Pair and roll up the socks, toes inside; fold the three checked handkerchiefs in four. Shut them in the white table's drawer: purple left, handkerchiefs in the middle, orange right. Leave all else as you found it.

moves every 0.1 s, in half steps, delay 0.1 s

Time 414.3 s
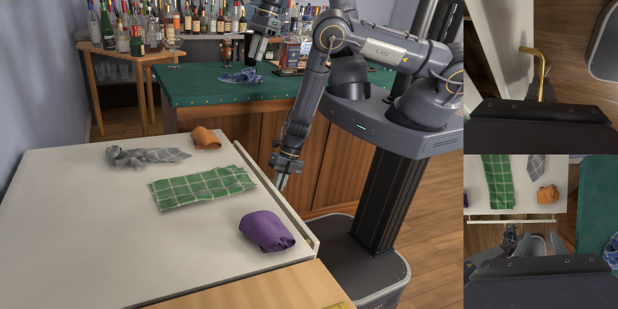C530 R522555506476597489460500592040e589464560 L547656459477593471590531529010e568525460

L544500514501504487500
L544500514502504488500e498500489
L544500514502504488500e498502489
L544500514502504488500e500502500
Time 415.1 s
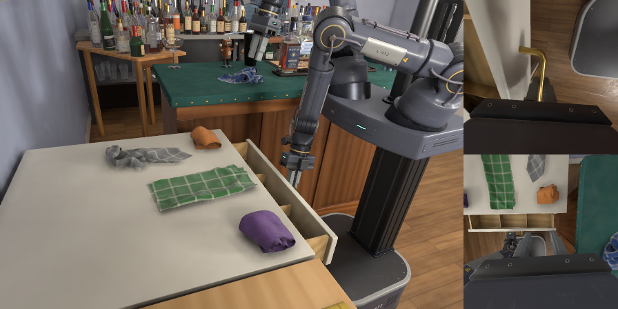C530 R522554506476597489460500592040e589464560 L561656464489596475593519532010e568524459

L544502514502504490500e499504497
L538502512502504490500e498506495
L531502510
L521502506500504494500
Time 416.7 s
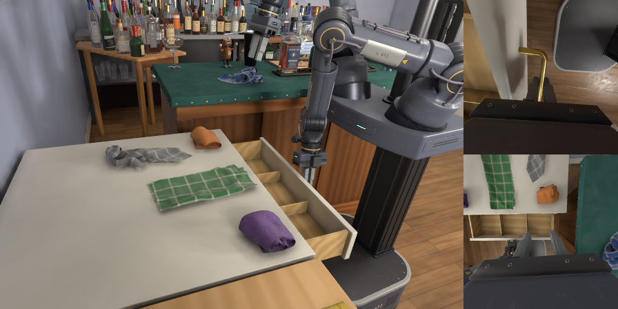C530 R522555506476597489460500592040e588464560 L575656469502598479594506534010e567524458

hold
hold
hold
L519502505502502494500
L527502508503502493500
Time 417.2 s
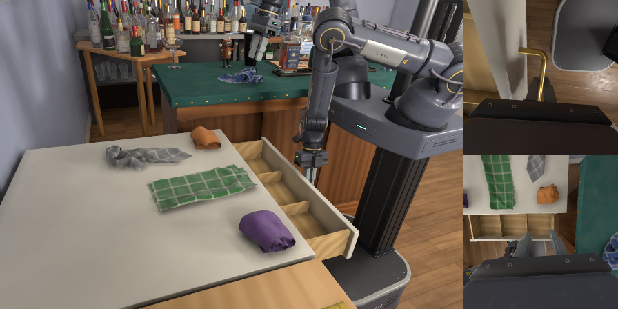C530 R522555506476597489460500592040e588464560 L576656470502598479594505534010e567525458

L532502510503502493500
L532502510503500493500
L531502510503500493500
L529504509503500493500
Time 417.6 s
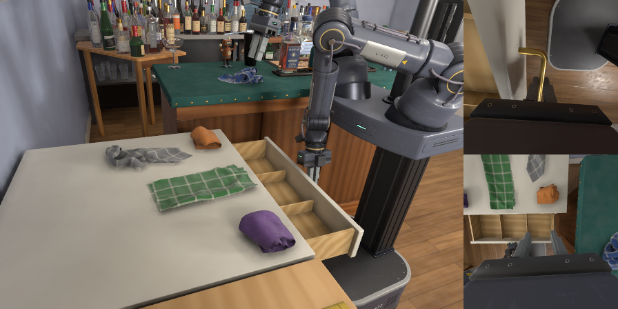C530 R522555506476597489460500592040e588464560 L581656471506598480594501535010e567525458

L525504507
hold
hold
hold
L518502505502500494500
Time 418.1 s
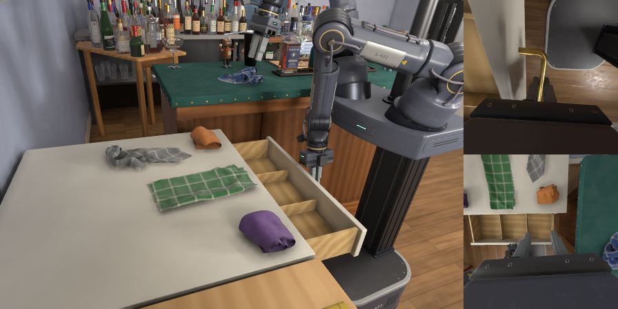C530 R522555506476597489460500592040e588464560 L582656472507598481594500535010e567525458

L525502507503500493500
L529504509503500493500
L529504509503500493500
L531502510503498493500
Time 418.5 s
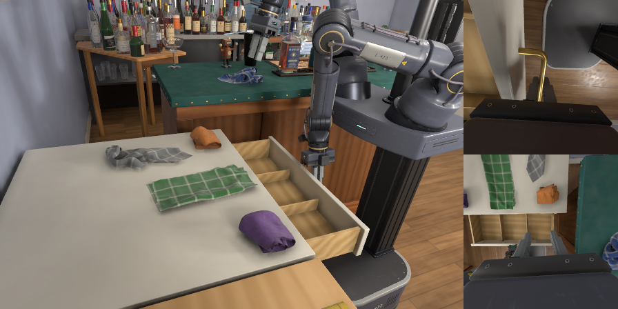C530 R522554506476597489460500592040e588464560 L585656473510598482594497535010e567526457

L529502509503498493500
hold
L515502506
hold
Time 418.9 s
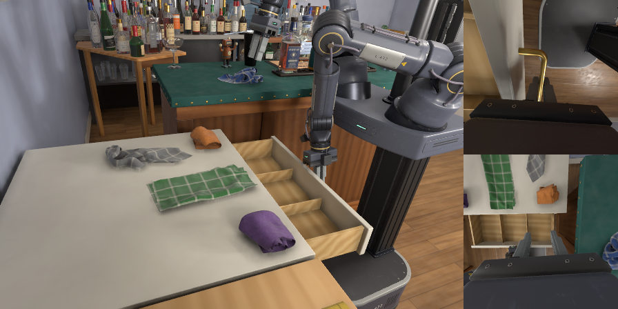C530 R522554506476597489460500592040e588464560 L587656474513598482593494535010e567526457

hold
L519502507
L525502507504498495500
L527502508
L527502508502498494500
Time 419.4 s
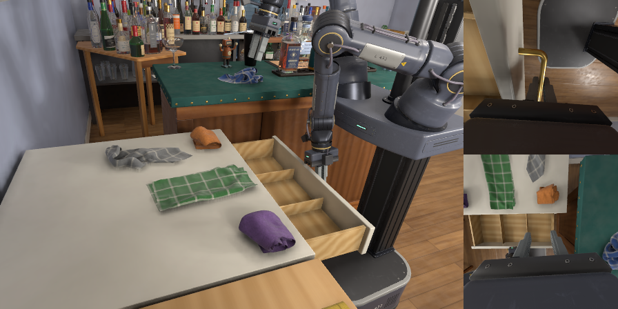C530 R522555506476597489460500592040e588464560 L589656474513598483593493535010e567526458

L529502509502498494500
L526502510502498494500
L521502508
hold
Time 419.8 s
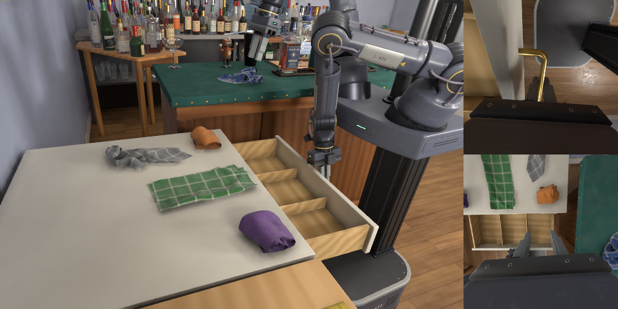C530 R522554506476597489460500592040e588464560 L592656476515597483593492535010e567527459

L511502504503498497500
hold
hold
L509502504503498497510
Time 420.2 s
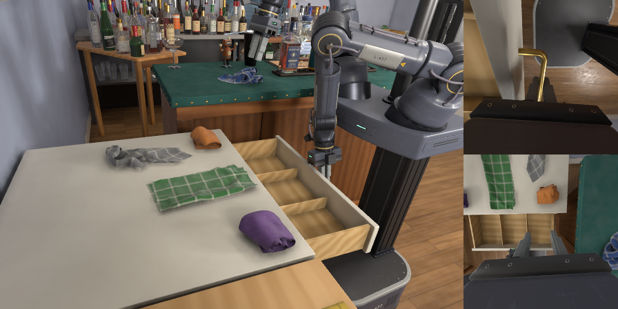C530 R522555506476597489460500592040e588464560 L592656476516597483593491535010e567527458

L507502503503498499516
L506502502
L504502501501498498500
hold
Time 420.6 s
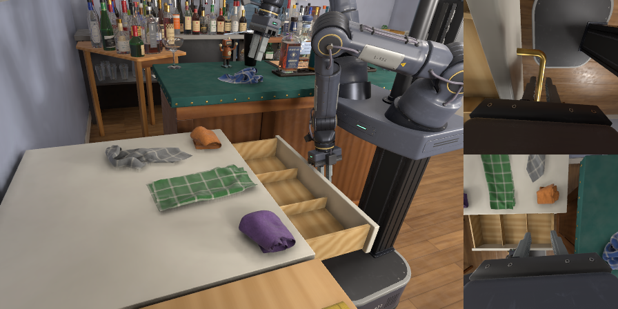C530 R522554506476597489460500592040e588464560 L593656476517597484593490535026e567528458

hold
L501500498
hold
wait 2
L499486504
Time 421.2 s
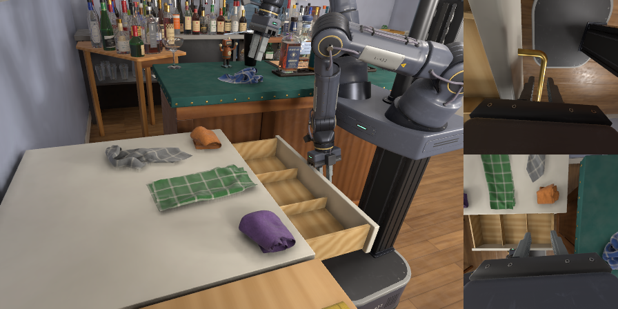C530 R522554506476597489460500592040e588464560 L593656476517597484593490536026e567528457

L497472507
L495460509
L493448506
L489440496
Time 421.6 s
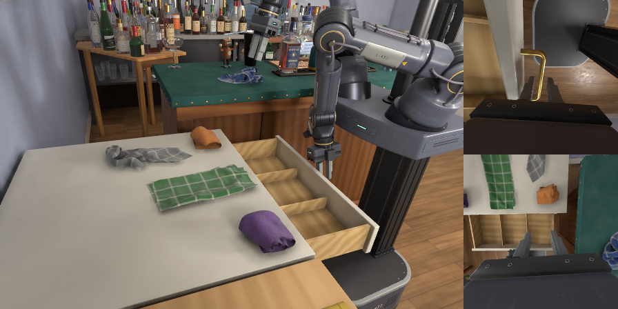C530 R522554506476597489460500592040e588464560 L591650477517597484593490536026e568521455

L483436487500500500503
L476438474e514454435
L467440464500500500505
L459444455
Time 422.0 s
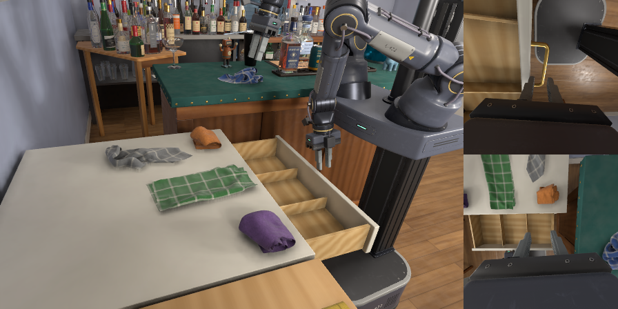C530 R522555506476597489460500592040e588464560 L587636474517597484593490536026e571510442

L456448453501500503500
L448452452502500505500
L443452448502502507504
L441456448501502509500
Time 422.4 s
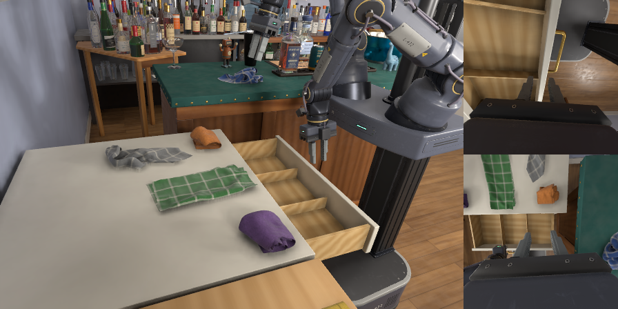C530 R522554506476597489460500592040e588464560 L576625463514598485593492536035e578502428

L439460447503502510500
L434466447503502510500
L433470447501500509503
L447478459500500506500
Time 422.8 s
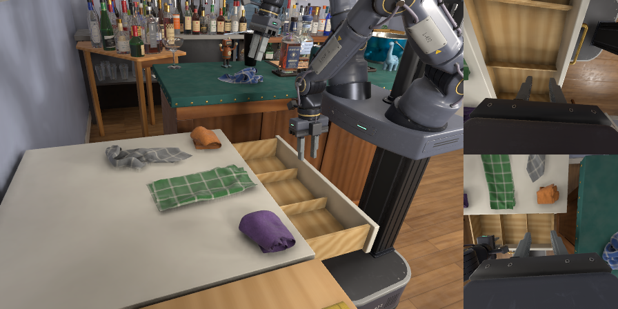C530 R522554506476597489460500592040e588464560 L561617452508599487594497534038e584497418

L466486472500502504500
L482494485
hold
hold
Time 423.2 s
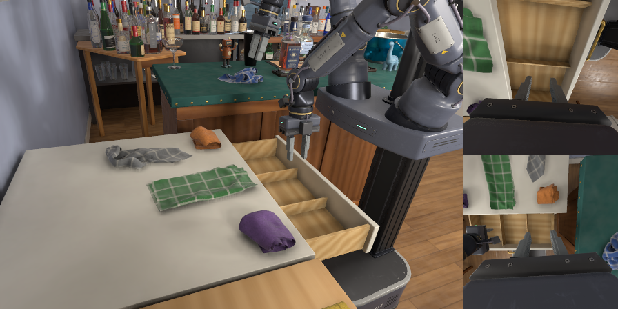C530 R522554506476597489460500592040e588464560 L555614446505599487594499533038e585497415

hold
L502498501
B501500500
L502498501 B510500500
B525500500
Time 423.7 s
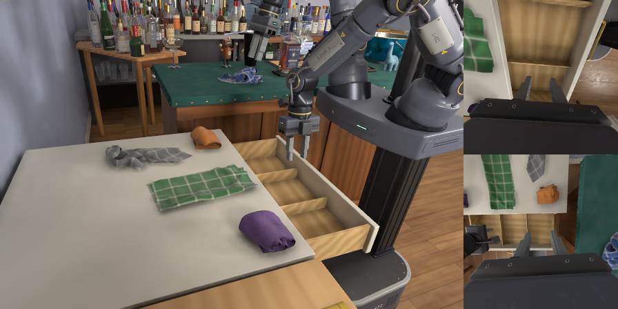C530 R522554506476597489460500592040e588464560 L554614446505599487594500533038e585497415

B539500500
B545500500
B539500500
B527500500
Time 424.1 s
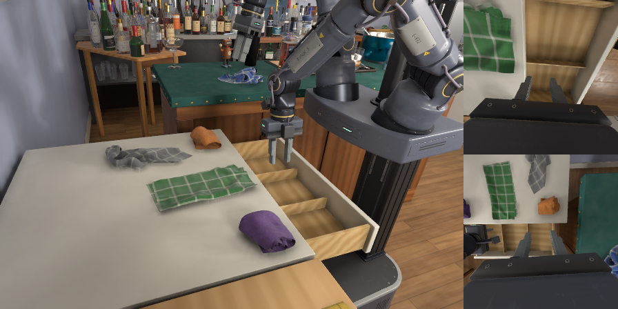C530 R504555498477597490460500592040e571464552 L537615439506599487594499533038e568497408

hold
hold
hold
hold
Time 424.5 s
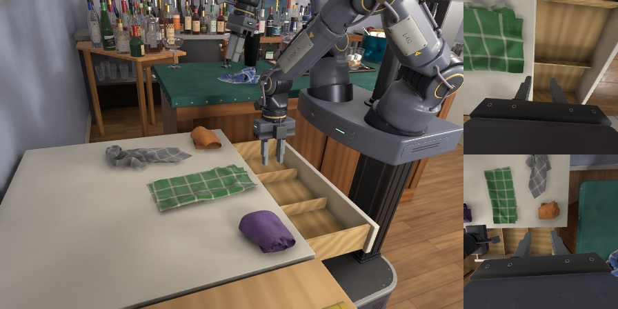C530 R503554498476596489460500592040e570464552 L536614438505599487594500533038e566497407

hold
hold
hold
hold
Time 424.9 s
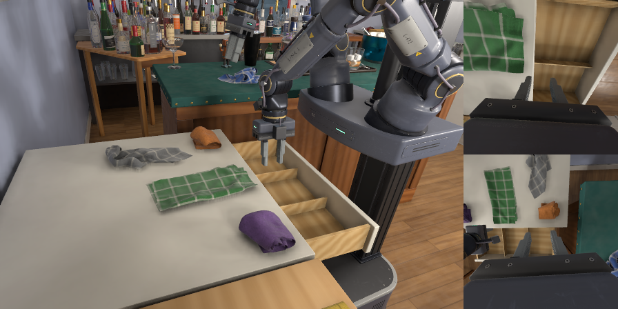C530 R502555497476597489460500592040e569464551 L535614438505599487594499533038e566497406

hold
hold
R494508493500492500500 L500498496502500501500
R484520485500484500500 L497496492
R474532477503476499500 L490494488504500501500
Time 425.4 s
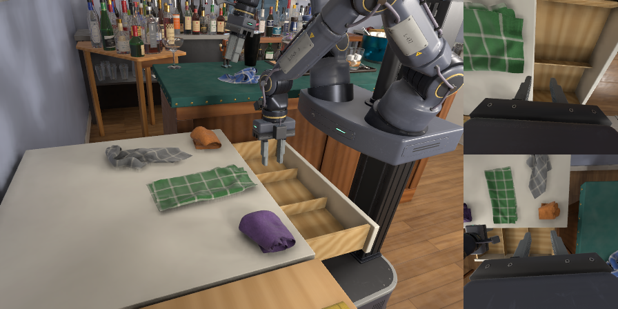C530 R501556496477597489456500590040e566464550 L535614437505599488594500533038e566497406

R470540472503468499500 L486492486506498502503
R471542470500466500500 L484494485507498503500
R472544468500466500503 L482494485505500504500
R473544469502466501500 L480494484505500504500
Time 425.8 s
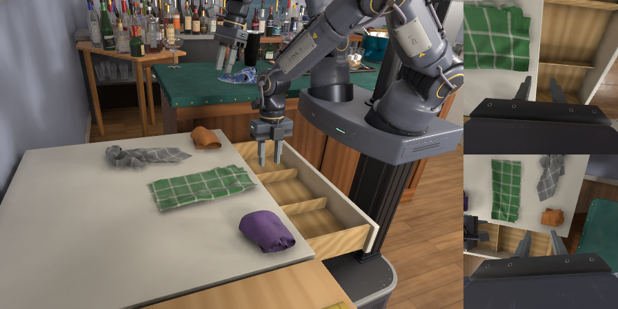C530 R494565490481597485437500578040e554467543 L531613434504600492594499534038e568498402

R475548465503466499500 L479494483506500502500
R477548465501466498500 L477498483506500502500
R477548464500466500500 L474498484506498502500
R479548464502466501500 L473498486506498502500
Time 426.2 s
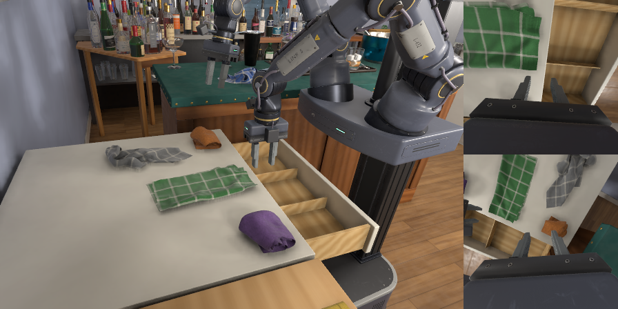C530 R489575483487597482419500559043e542474538 L526612431502600495594500534041e569500398

R480550462502466501500 L473496486507500503503
R482550463501466498500 L472498483507500503500
R484550464501466498500 L470498482506498502500
R486552463502466501500 L470500484505498504500
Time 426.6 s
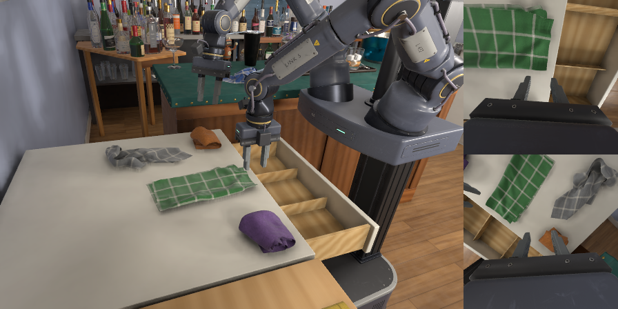C530 R485585476491598480408500539043e533481534 L521612428500600500594500535044e570502395

R486552463502466501500 L469500486505500504500
R489554462502466501500 L465500485506500502500
R489556462502466501500 L463502484507500503500
R493556457502466501500 L461508483507498503500
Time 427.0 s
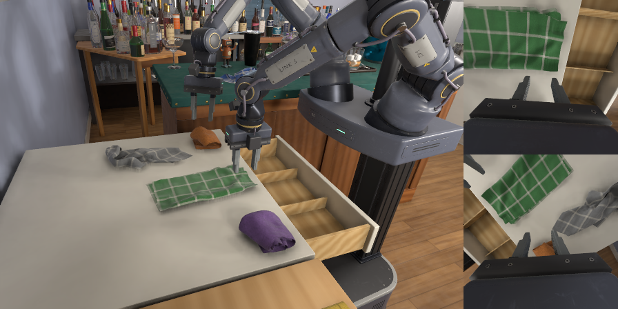C530 R481599467498598480401500511043e520494526 L512612424499600505594500535044e569507391

R496556456504466501500 L460512482507498505500
R496556454504466501500 L457514484505500504500
R498558454502468501500 L453516482506500502500
R501560453502468501500 L451518483507498503500
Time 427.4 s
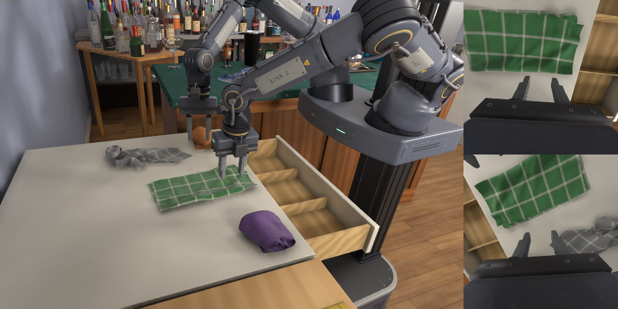C530 R479611457503598483401500485043e513508517 L503615420496599509593500536044e566515390

R503558454502468501500 L453518484507498505500
R504546461502474501500 L463514486
R504530474501482503500 L476510491504500501500
R502514488 L488504498
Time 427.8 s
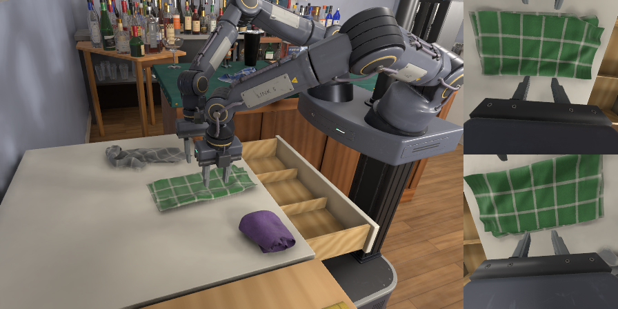C530 R480623447506599485406501465043e511519509 L493619417495599514593500537044e562523390

R501504498500498500500
hold
hold
hold
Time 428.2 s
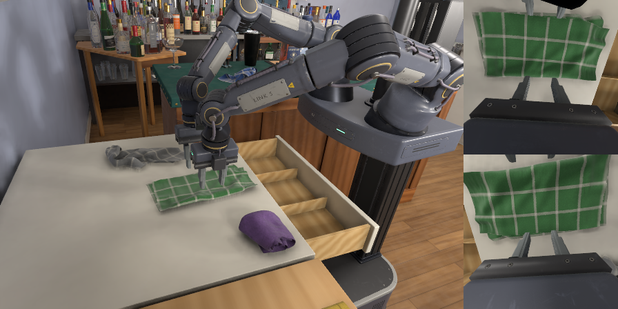C530 R479624447506599486407500463043e511520509 L492620416494599515593500537044e562524390

hold
R502498501
L501498503
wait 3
R502506501 L502516501
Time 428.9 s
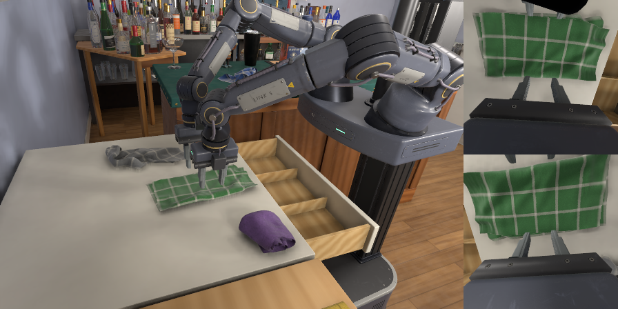C530 R479624447506599486407500463043e511520509 L492620417494599515593500537044e562524390

R500516500 L504534501e494530498
R500522500 L504542501
R502520501 L503538503
L504522501
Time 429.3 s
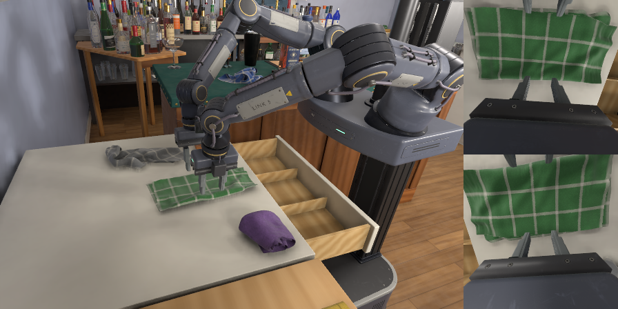C530 R479628446506599486407500463043e510523508 L492627417495599515593500537044e561529390

L502506501
R502498501
hold
hold
hold
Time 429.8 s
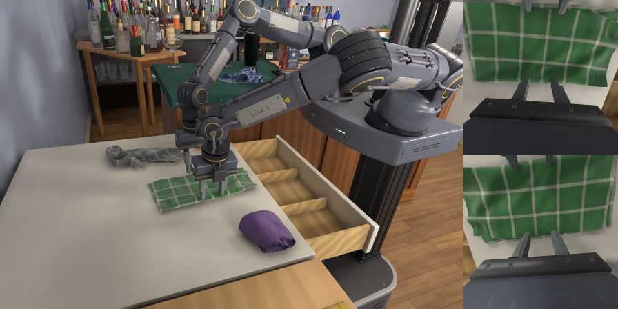C530 R479629447506599486407500463043e510523508 L492629417494599515593500537044e561530391

R502504501 L502504501
R502512501 L502510501
R501516503 L502514501
R502514501 L502514501
hold
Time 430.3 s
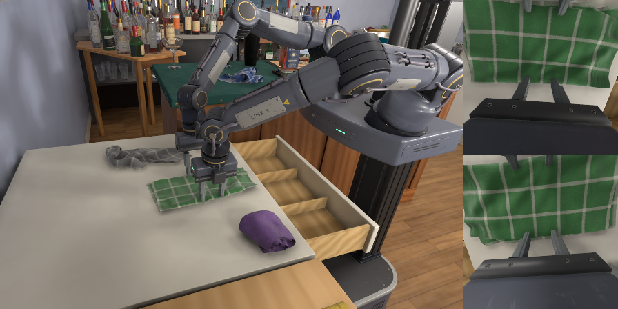C530 R479632447506599486407500463043e510525507 L492631417494599515593500537044e560532391

R502502501
hold
hold
R502502501500500500493 L504502501500500500491
hold
